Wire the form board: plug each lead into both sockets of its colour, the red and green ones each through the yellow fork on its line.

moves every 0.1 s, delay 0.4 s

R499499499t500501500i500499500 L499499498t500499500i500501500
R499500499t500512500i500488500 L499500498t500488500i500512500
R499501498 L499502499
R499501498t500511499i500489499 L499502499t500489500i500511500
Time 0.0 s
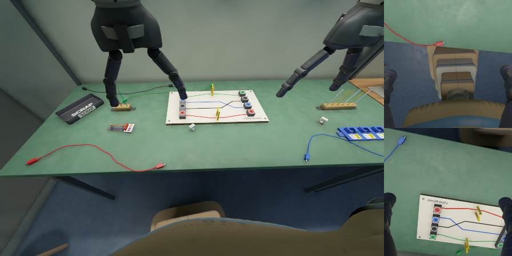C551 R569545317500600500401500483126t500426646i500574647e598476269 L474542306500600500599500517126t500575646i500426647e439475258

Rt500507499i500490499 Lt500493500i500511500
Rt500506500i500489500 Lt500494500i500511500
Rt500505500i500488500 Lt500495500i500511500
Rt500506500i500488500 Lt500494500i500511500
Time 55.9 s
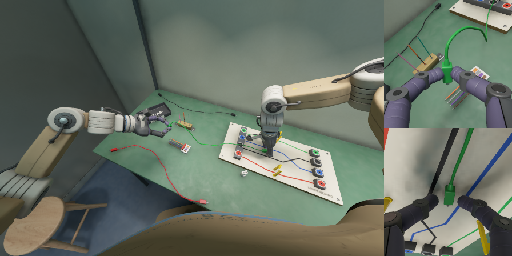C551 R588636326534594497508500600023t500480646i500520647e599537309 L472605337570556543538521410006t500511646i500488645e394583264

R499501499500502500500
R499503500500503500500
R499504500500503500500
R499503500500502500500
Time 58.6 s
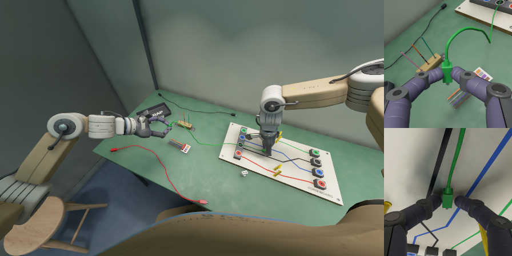C551 R588638327534594495513501599013t500485646i500515647e598538309 L472605337569556545540522411006t500511646i500488645e394584263

Rt500523487i500466479
Rt500524486i500465478
Rt500525486i500464477 Li500534479
Ri500464478
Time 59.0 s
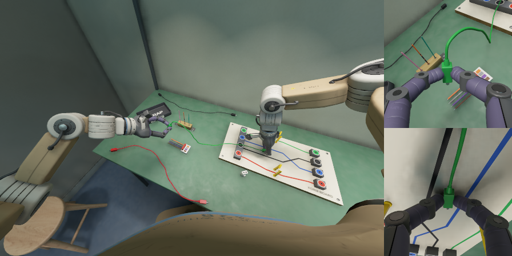C551 R588638327534594495513501599008t500488646i500513647e598538309 L472605337569556545540522411006t500511646i500488645e394584264

Rt500524487
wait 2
R500493502503499502500 L500498499
R500488505505498505500 L500497499
R500482507508497507500 L500495499
R500477510511496510500 L499494499
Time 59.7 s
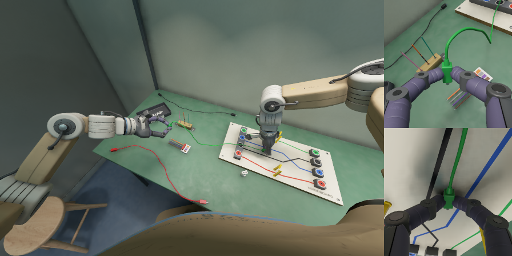C551 R588638327534594495513501599006t500489645i500512646e598538309 L472605337569556545540522411006t500511646i500488645e394584263

R500474512512495511500 L499494498
R501474512512495511500 L500494498
R500473512512495512500 L499493499
R500471511512495513500 L499492500
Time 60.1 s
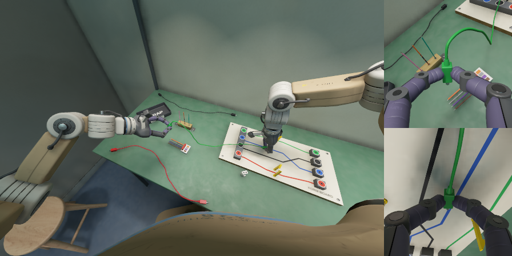C551 R588633329528596503510494599006t500489645i500512646e605535305 L472605337569556545540522411006t500511646i500488645e394583264

R501469506511498513500 L499491499
R501466498509502513500 L499490499
R500466484503507511500 L498488499
R498470477497511510500 L494487501500499500500
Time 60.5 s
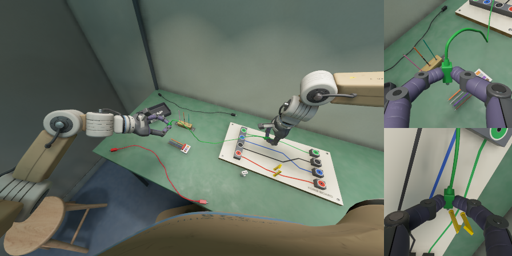C551 R587621336507597525505475597006t500489645i500512646e623531288 L471602337569556545540522411006t500511646i500488645e394582265

R489476491496510509500 L481490509500497502500
R479483512498506509500e491487514 L469493517500496504500
R474490529500502508500e487487523 L463497521500496505500
R474494537503500507500e484493526 L461499521501496506500
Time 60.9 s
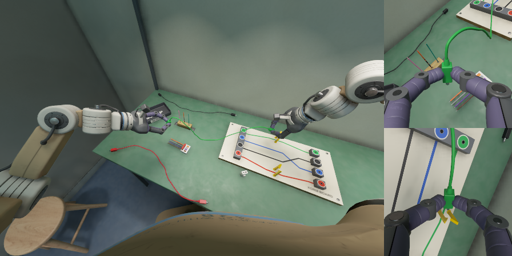C551 R587607334491594534516467593006t500489645i500512646e632531274 L471598338569556546540522411006t500511646i500488645e393580267

R474496539504498507500e483495525 L462500520501496506500
R474496540505498507500 L463500519501495505500
R473496541505498507500 L462500520501495505500
R473496540505498507500 L461499520500495506500
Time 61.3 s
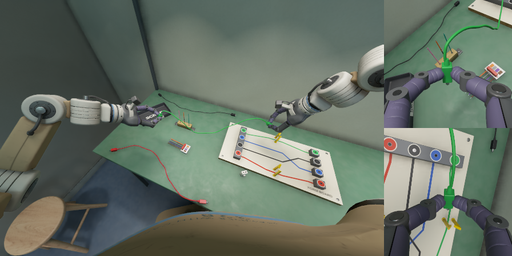C551 R579601342481592534527472592006t500489645i500512646e628527282 L457596346563560549544525414006t500511646i500488645e388574269

R473497540505498507500 L462500520500495506500
R473497540505498507500 L463500519501495506500t500475486i500534480
R474497539505498506500 L463500519501495505500
R477497535505499506500e474504521 L467500517500496505500
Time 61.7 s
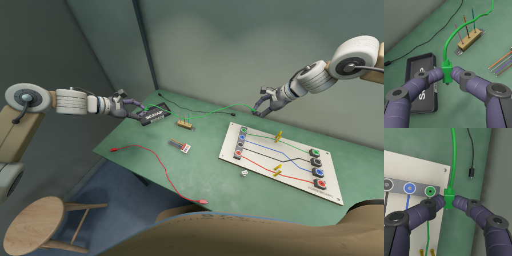C551 R567599360471588538527469591006t500489645i500512646e619526292 L441597355555564554547529417006t500511646i500488645e385567270

R481498527504499505500 L474500513500497504500
R487498519503499503500 L482499509501497503500
R493499509502500502500 L491499503
L497498500
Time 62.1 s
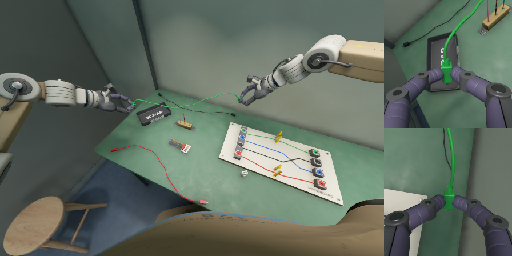C551 R556598378461582543527466590006t500489645i500512646e609528301 L424597364546568557550533420006t500511646i500488646e385560273

R500499499501500500500
hold
R500499498
hold
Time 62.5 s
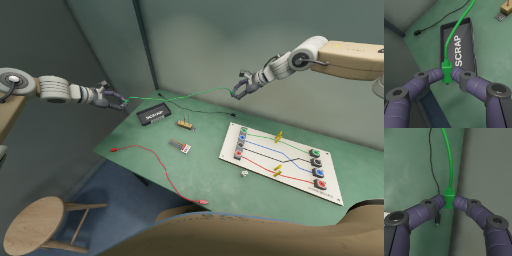C551 R551598385458579545528464589006t500489645i500512646e605529304 L417598368542569559551536422006t500511646i500488646e385558274

L501498498
L502498498
hold
hold
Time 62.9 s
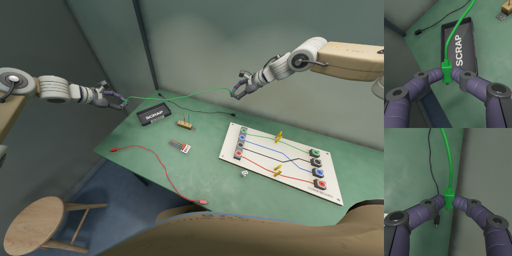C551 R551598385458578545528464589006t500489645i500512646e605529304 L417598368541569559552536422006t500511646i500488646e385558274

hold
B499498497
B497492487
B494484473
B491477460
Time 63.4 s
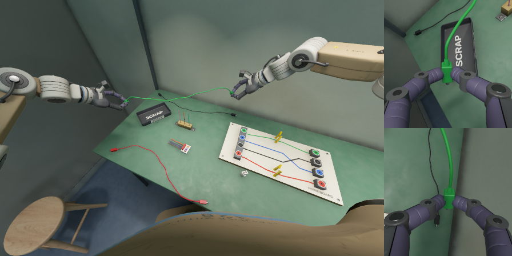C551 R551598385458578545528464589006t500489645i500512646e605529304 L418598368541569559552536422006t500511646i500488646e385558274

B488470448
B486465439
B484461433
B483459430
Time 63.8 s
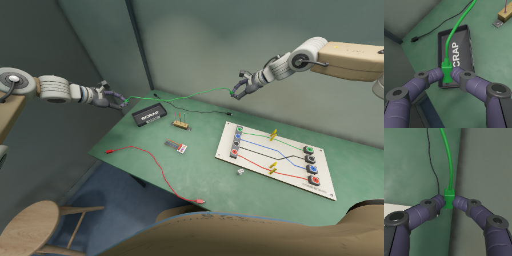C551 R551598385458579545528464589006t500489645i500512646e607529304 L418598368542569559552536422006t500511646i500488646e386558274

B483459429
B484460430
B485462434
B487468444
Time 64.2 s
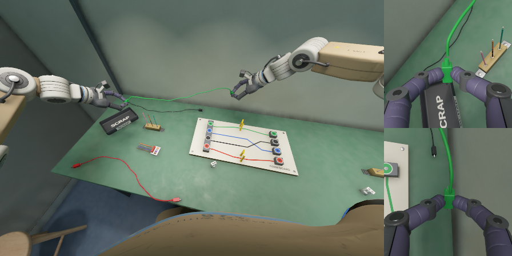C551 R551598385458578545528464589006t500489645i500512646e610529300 L418598368542569559551536422006t500511646i500488646e389558276

B489474456
B492481468
B496489481
hold
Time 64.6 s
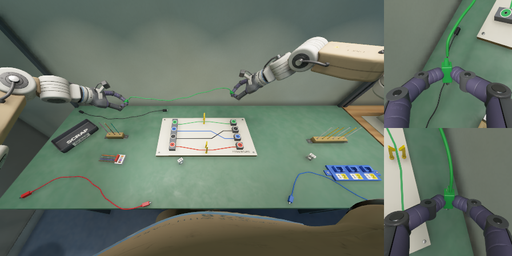C551 R551598385457578545528464589006t500489645i500512646e608529301 L418598368541569559551536422006t500511646i500488646e386558276

hold
hold
hold
hold
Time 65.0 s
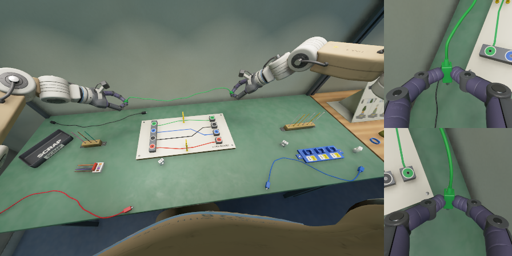C551 R550598385457578545528464589006t500489645i500512646e604529305 L417598368541569559552536422006t500511646i500488646e384558274

hold
Rt500523487i500463477
hold
hold
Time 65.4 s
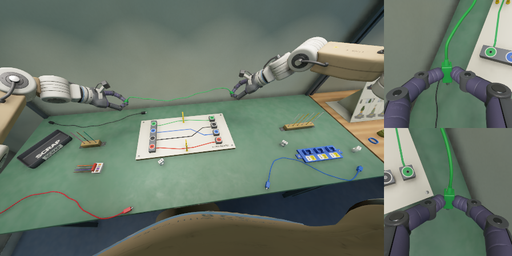C551 R551598385458578545528464589006t500489645i500512646e606529304 L418598368541569559552536422006t500511646i500488646e385558274

hold
R500508498500500499500 L500509498500500501500
R501520499500500498500 L500520498500500502500
R501528499501500498500 L501528498500501503500
